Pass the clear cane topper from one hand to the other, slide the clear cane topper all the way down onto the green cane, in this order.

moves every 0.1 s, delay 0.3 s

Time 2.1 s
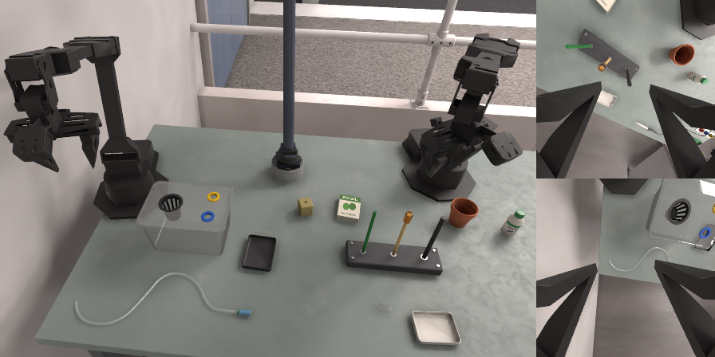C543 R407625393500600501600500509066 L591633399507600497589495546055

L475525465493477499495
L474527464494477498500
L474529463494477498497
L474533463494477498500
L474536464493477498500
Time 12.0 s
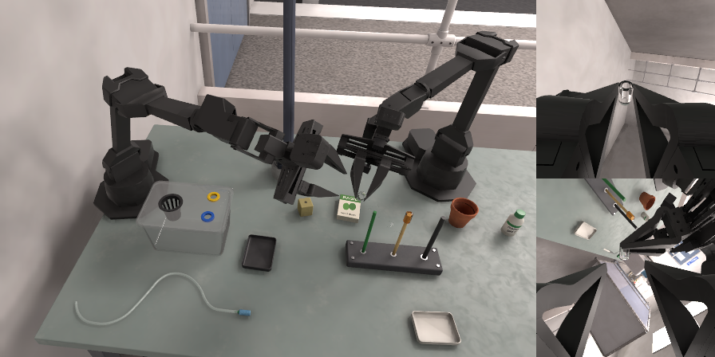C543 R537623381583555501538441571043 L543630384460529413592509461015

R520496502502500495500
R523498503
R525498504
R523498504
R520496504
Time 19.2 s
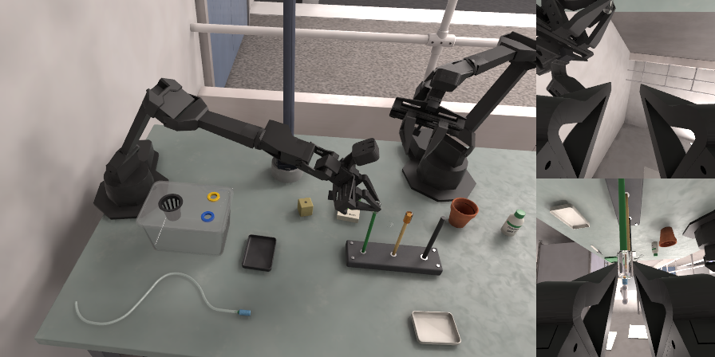C543 R566655398581557485520498598015 L575623408460529413592509461033

R500489503
R500492503500500498500
R500494503500500499500
R501496503
R501497503
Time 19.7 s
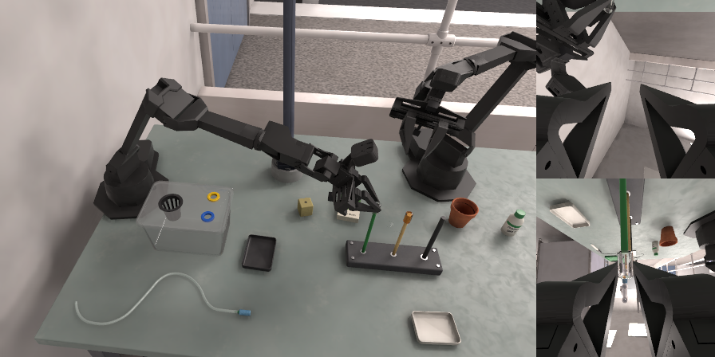C543 R566656398581556485519498598015 L575623408460529413592509461033

R501500503
R501501502
R502502502
R502502502
R502501502
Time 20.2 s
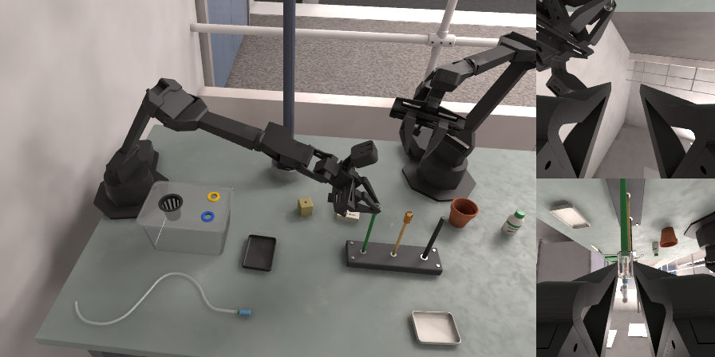C543 R566657398581556485519498598015 L575623408460529413592509461033

R502500502
R502499501
R502498501
R501481500499500496500 L500493500
R501481501499500498500
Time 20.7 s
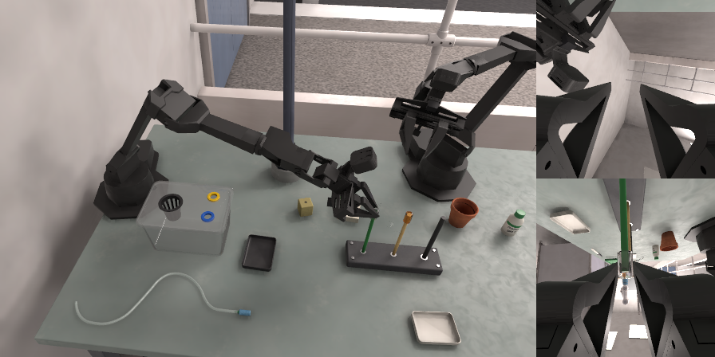C543 R566661398581557485519498598015 L575623408460529413592509461033

hold
hold
R502481501499500497500
hold
R501481499
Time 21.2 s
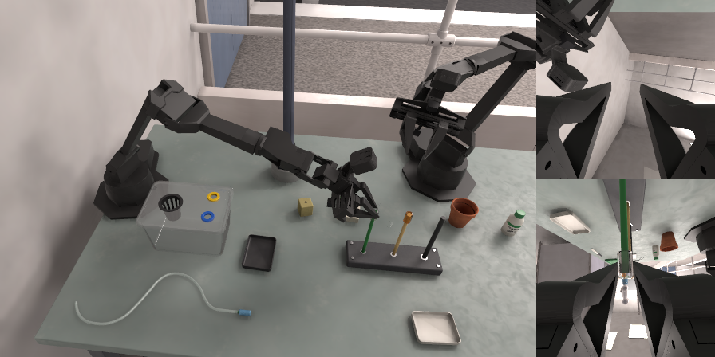C543 R566661398581557485519498598015 L576623408461529413592509462033

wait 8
R501481499499500496525
hold
hold
R501481499
hold
hold
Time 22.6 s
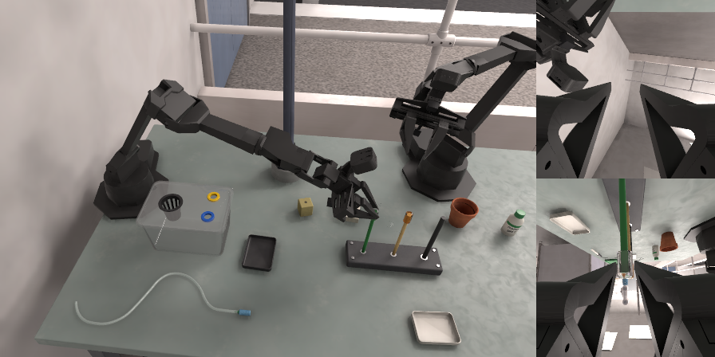C543 R566661398581557486519497598025 L576623408461529413592509462033

R498478499498500497500
R492470500498500498500
R484459502
R475443503
R470429504
R467424503499501495500
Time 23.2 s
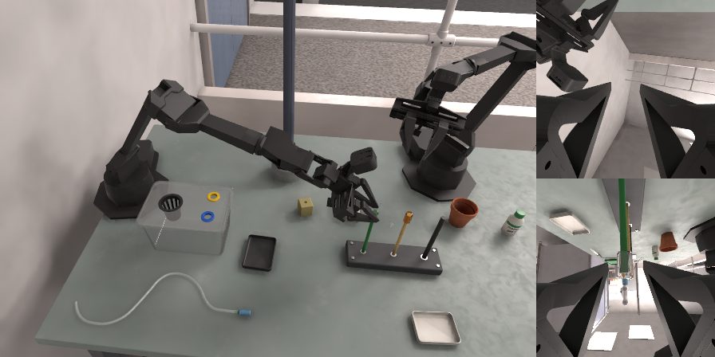C543 R565661398580558486519497598040 L576623408461529413592509462033

R469426502
R474431501499501495500
R481441501498501495500
R487454500
hold
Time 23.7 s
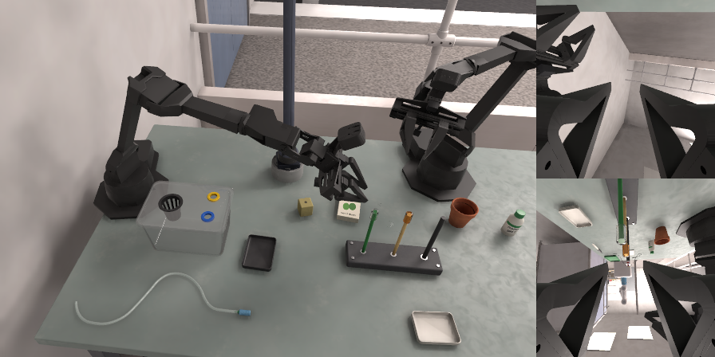C543 R556646401580558486519497598040 L576623408461529413592509462033

hold
hold
hold
hold
hold
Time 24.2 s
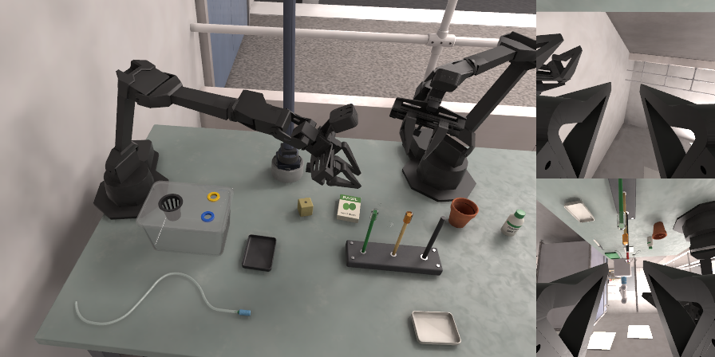C543 R552638401580559486519498598040 L576623408461529413592509462033

hold
hold
R497470498
hold
hold
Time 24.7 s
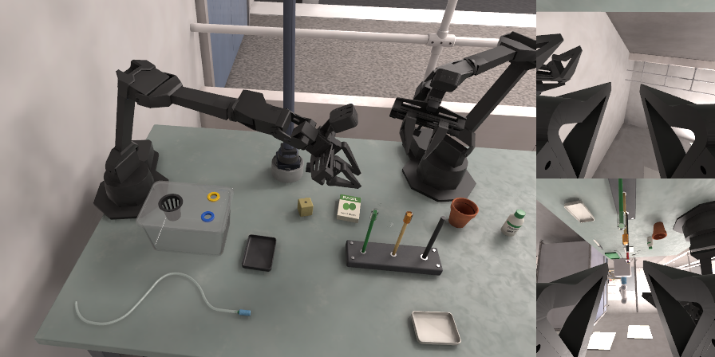C543 R552638401580559486519498598040 L576623408461529413592509462033

hold
hold
hold
hold
hold
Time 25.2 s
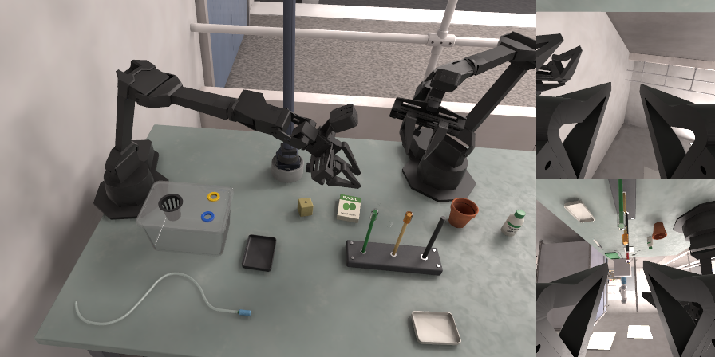C543 R552638401580559486519498598040 L576623408461529413592509462033

done
